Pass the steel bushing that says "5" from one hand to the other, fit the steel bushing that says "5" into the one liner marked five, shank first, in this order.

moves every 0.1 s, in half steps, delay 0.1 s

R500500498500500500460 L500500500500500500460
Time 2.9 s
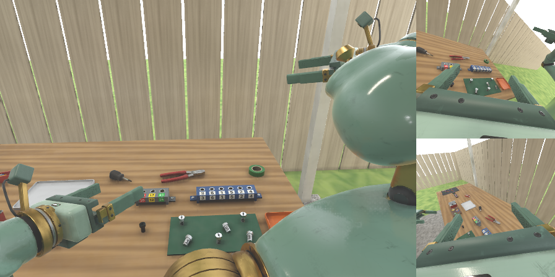C524 R552524406415520549547486587110e655559389 L459573352548515586587475456110e451626272

R494514496498502498460 L505506508500502502460
R483536491496504496460 L509518517498506502460
R471560486492506495460 L516532533496510504460
R462582481485510491460 L523542542493516509465
R458594479481514487482 L530544546493520513500
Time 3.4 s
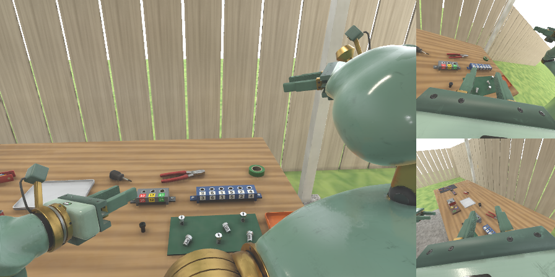C524 R547537403419526552551490585030e651560391 L462579359554519582584477450034e450625273

R456596477479516486500 L533542546491522515500
R458596477477518486500 L533536544491524513500
R460598477475520484500 L533530540491524513500
R462596479473520482500 L533526534491524515500
R464592479473520482500 L532522532491524515500
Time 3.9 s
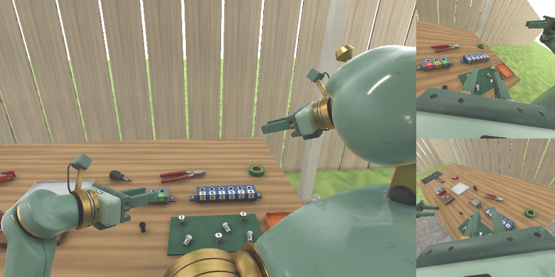C524 R535563398433549556564500577024e635558396 L471588370567533566573482434034e441617279

R466588478473520482500e430484507 L532518532491524515500
R468582480473520482500e436478503 L530514530491524515500
R472578480473520482500e438478499 L530510528491524513500
R474578480473520482500e436486497 L530506530491524513500
R475576482473520484500e440502498 L530504530491524513500
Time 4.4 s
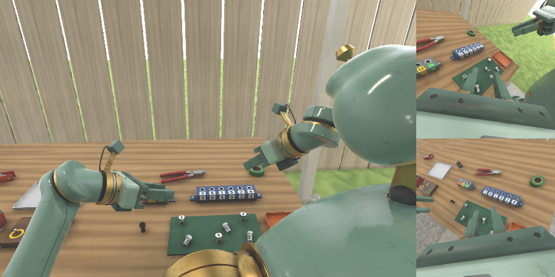C524 R527586393453572552578506562024e617554397 L480592379576547546558484420034e431603292

R475576482473520484500 L530502530491524515500
R477574482473520484500 L530498532491524515500
R479574482475518484500 L533494534491524513500
R477574484475518484500 L535488536493522513500
R479576484473520484500 L533484538493520513500
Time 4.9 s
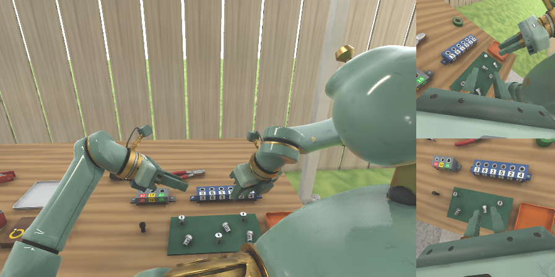C524 R520606389474589539589506545024e601561396 L489592388577559524541483410034e431596314

R483570485477518486500 L529482534493518511500
R485566491481512489500 L528480532495516508500
R488556495487508493500 L524482526496512506500
R492544499 L518486521498506504500
R496524498 L509490511500502502500
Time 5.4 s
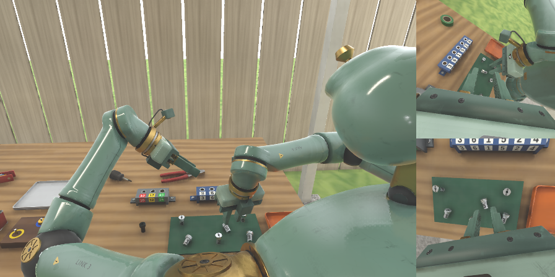C524 R516623387486595527594504534024e593571394 L495588396575565511530481407034e436590331

R500510498 L504494504
hold
hold
R500498500
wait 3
R500496498
hold
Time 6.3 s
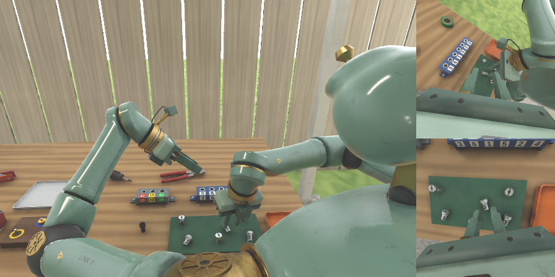C524 R516624387486595527594504534024e593572394 L495587397575566511530481406034e437589332

hold
R502502500
R500514504
R496526506
R496530506
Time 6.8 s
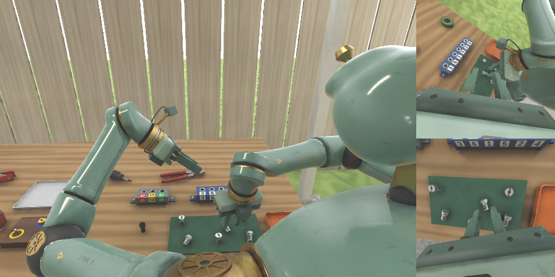C524 R516626388486595527594504534024e593574394 L495587397575566511530481406034e437590332

R498526504 L500498500
R498518504
R500512502
R500506500
hold
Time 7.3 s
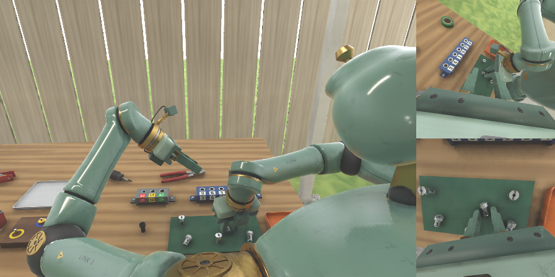C524 R515632389486595527594504534024e593577394 L495587397575566511530481407034e437589332

hold
hold
R500500498502500500483
hold
R502498498500500500500
R502498500
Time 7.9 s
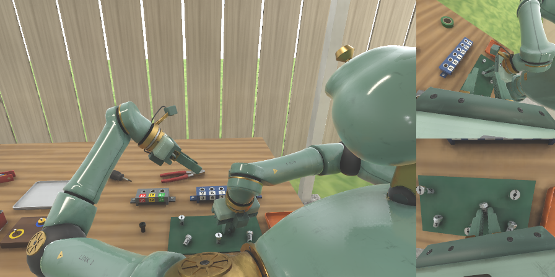C524 R515632389486595528594504534011e593577393 L495587397575566511530481406034e437589332

R502488502500498502500 L504500500
R506472504502494504495 L510500499
R513460507504486506500 L518498501
R519458511509476507500 L524498502
R523460514511470511500 L528498504
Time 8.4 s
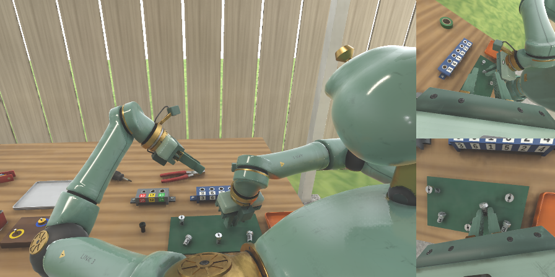C524 R518625391479593529590506544011e599573396 L499587397575566511530481406034e438590333

R525464514511468511500 L532498504
R525468514511466511500 L536498503
R523470514513466513500 L538500505
R523472514513468513500 L540500505
R525474514511468511500 L540500505500502500500
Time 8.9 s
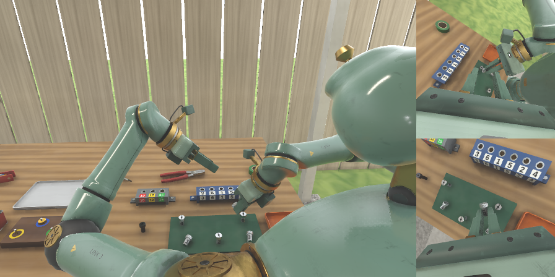C524 R524616395460587530571508570011e616572398 L508587399575566511530481407034e441591338

R523474512511466511500 L540500505
R523476512511466513500 L540502505
R523476512511468513500 L540504503
R523476512511468513500 L540504503e524512520
R523476512511468511500 L534504503
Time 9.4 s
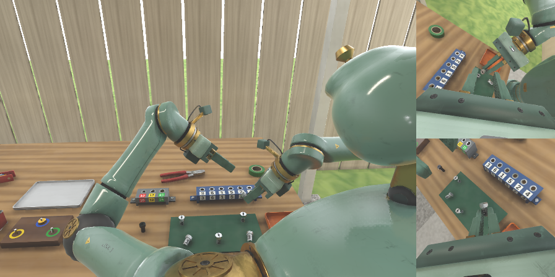C524 R530610398443578524546506589011e633574397 L519588400575566510529481406034e447593344

R523476510511466513500 L532504504
R523478510511466513500 L530506504
R521478510511466511500 L526506502
R519478509511468511500 L524506502
R517476507511468513500 L520506503
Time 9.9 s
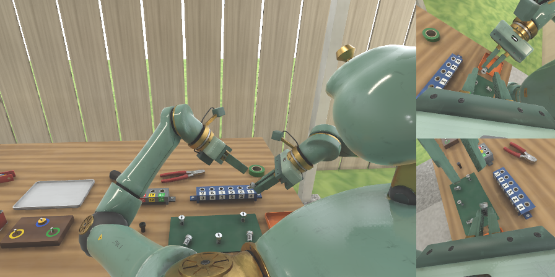C524 R536604401429570511516500599011e647576394 L527590401575566510529481406034e451595347

R515478507511470511500 L518506501500500502500
R510480505509474509500 L516506499
R504484502507480508500 L512506499
R498486500504486506500 L508506501
R496488500504492504500 L506504502
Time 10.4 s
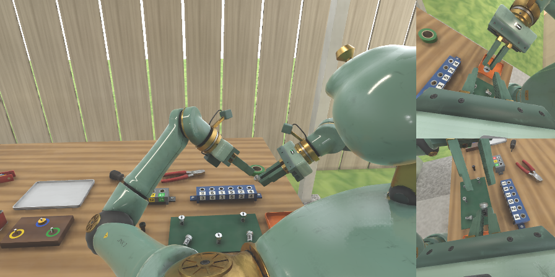C524 R538599403423563500494493600011e652578392 L530592402574566510529481406034e453596349

hold
hold
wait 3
R500500498 L500498496
hold
L500498498
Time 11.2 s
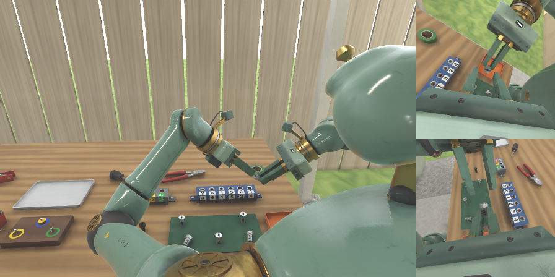C524 R538599403422563500493491599011e651578392 L531592402574566510529481406034e453596349

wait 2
L510508497
L520516495
L524518496
L520516499502498498500
L514512499
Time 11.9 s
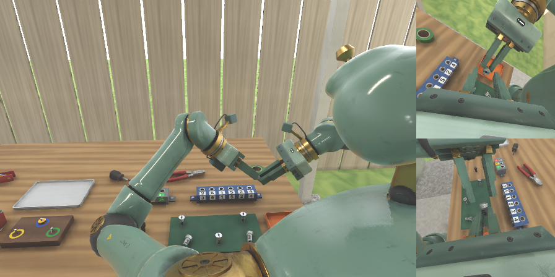C524 R538599403422563500493491599011e651578392 L535595401574566510529481406034e455599349

L510508499500500500500
hold
hold
hold
L500498498500500500473
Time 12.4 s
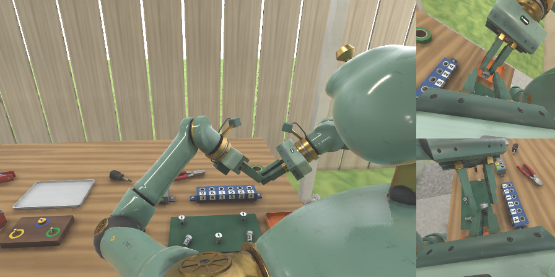C524 R538599403422563500493491599011e651578392 L536597401575566511530481406034e455600349

hold
hold
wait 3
R502500498500500500521
hold
L502498498
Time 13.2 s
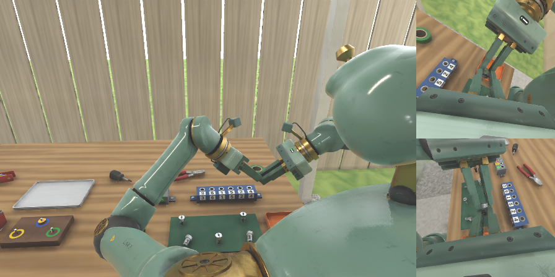C524 R538599402422563500493491599031e652578392 L536597401575566511530481406017e455600349

hold
hold
hold
R504496498 L492496505500500502500
R508494499 L479490514501500508500
R514492499 L470492524497500518500
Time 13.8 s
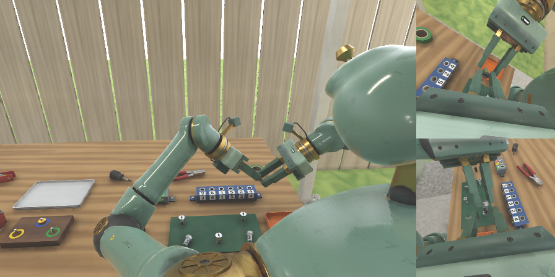C524 R539598402422563500493492599032e652578391 L534596403573568511530482406017e455597350

R518490499 L470502534496500528500
R522488500 L475510540495500535500
R526486500 L477514542495498538500
R528486500 L479518542497498538500
R526486498 L481522544497500538500
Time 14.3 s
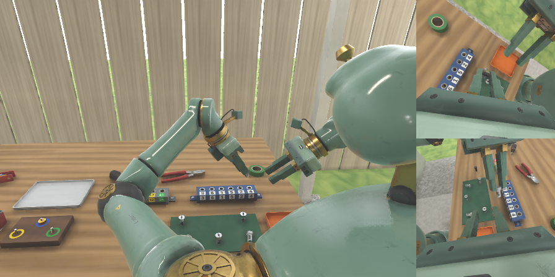C524 R545596403422563500493491599032e657576389 L528599413549587507535488407017e459581358

R524488498 L481524544495500538500
R522488500 L481524544495500538500
R522488500 L481528542497500540500
R520490499 L483534541497500540500
R516492499 L487538537497498536500
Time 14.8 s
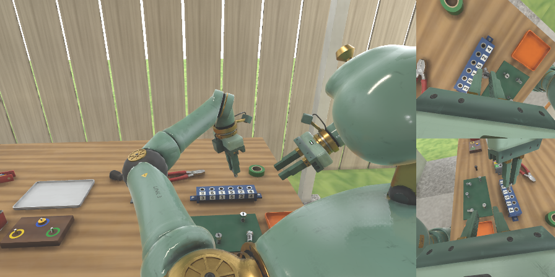C524 R551593403422563500493491599032e662575386 L523607425516599502537496407016e473568366

R512492499 L488538533496498530500
R512494499 L492538525499500520500
R510494499 L495538514501502510500
R506496498 L498530506
L500514500500500500500
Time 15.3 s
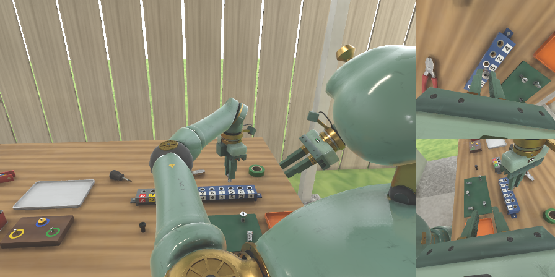C524 R553591403422563500493492599032e665575385 L521617431500600500538500407017e483568369

L502502498
hold
hold
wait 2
L504500500500500498500
L506502500
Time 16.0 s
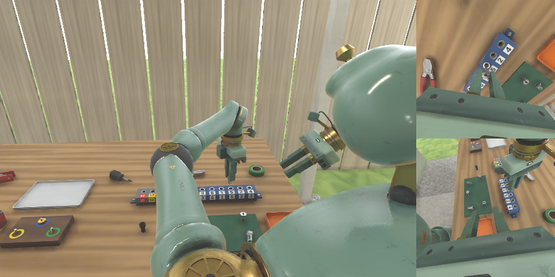C524 R553591403422563500493492599032e665575385 L521618431500600500538500407017e483568369

L504506498
L502510498
L500510498e502514504
L500510500498500500500
L500508500
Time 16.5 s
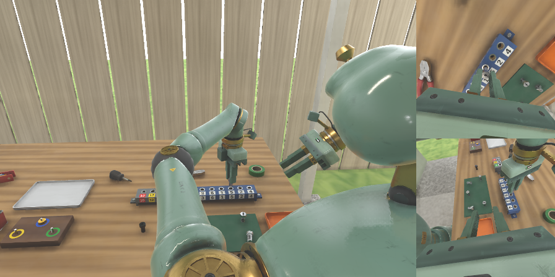C524 R553591403422563500493492599032e665575385 L522620431501600499538499408016e483571370

L500506498500500500500
L500506498
L500506498
L500506498500492500500
L500506498500484500500
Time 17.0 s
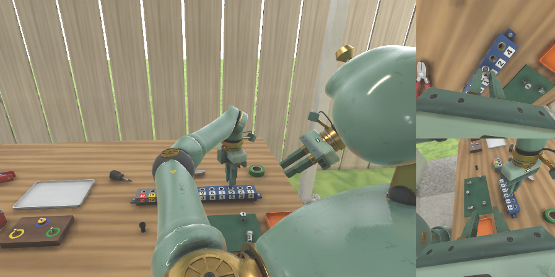C524 R553591403422563500493492599032e665575385 L522622431501600499540499408016e483572369

L500506500500480500500
L500508500500476500500
L500510498500472500500
L500510498502472500500
R500498500 L500512498500482500500
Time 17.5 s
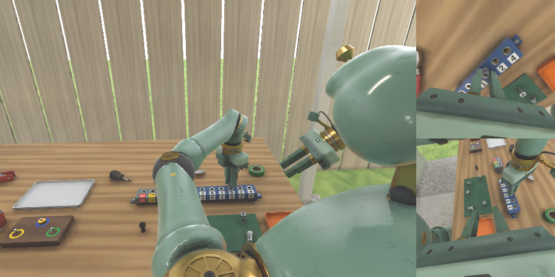C524 R554591403422563500493492599032e665575385 L522625431501600500560499420017e483574369

L500510498
L500508498
L500506498
L500506498
L500506498
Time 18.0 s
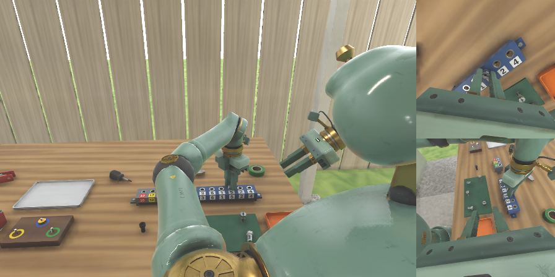C524 R554591403422563500493492599032e665575385 L522627431501600500562499422017e483576369

L500504498
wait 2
L500504498500500500514
L500502498
hold
L500498498
L500484498
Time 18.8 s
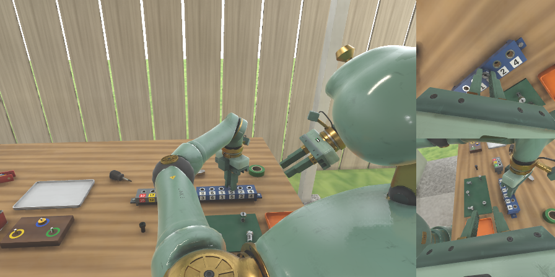C524 R554591403422563500493492599032e665575385 L522627431501600500562499422027e483576369

L500464496502500500500
L499448492512500499500
L499442490520500497500
L497444488524500496500
L499452486524500496500e455502483
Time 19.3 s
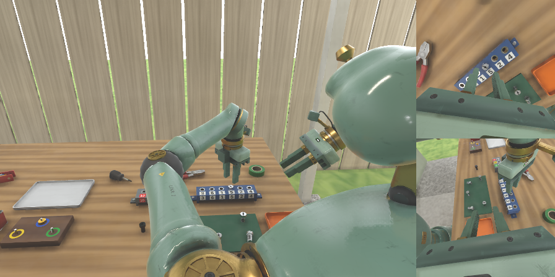C524 R553591403422563500493492599032e665575385 L522615429502599512562508422031e475571367

L499458486520500497500
L499464484514500497500
L499476490508500499500
hold
hold
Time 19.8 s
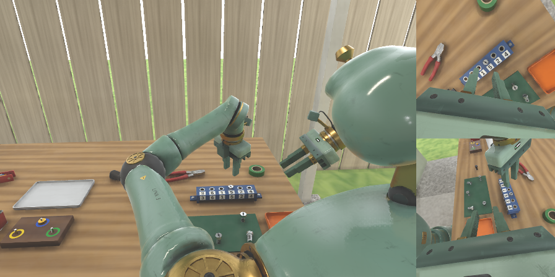C524 R554591403422563500493491599032e665575385 L521608426504597524563516424031e468571364

hold
hold
hold
hold
L500500498
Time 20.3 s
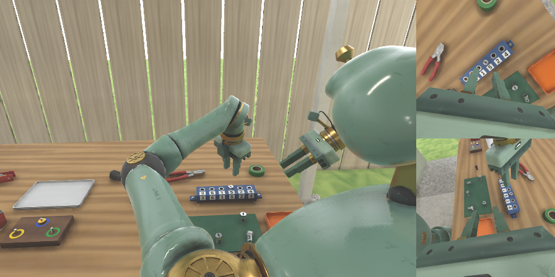C524 R553591403422563500493492599032e665575385 L521608426504597524563516424031e468571364

hold
hold
hold
hold
hold
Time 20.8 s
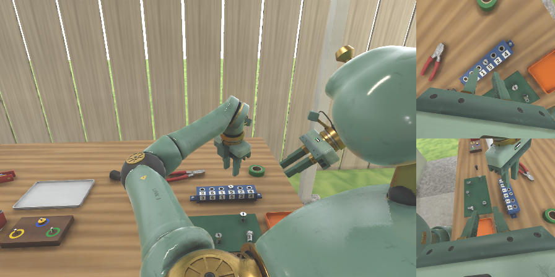C524 R553591403422563500493492599032e665575385 L521608426504597524562516424031e468571364

done
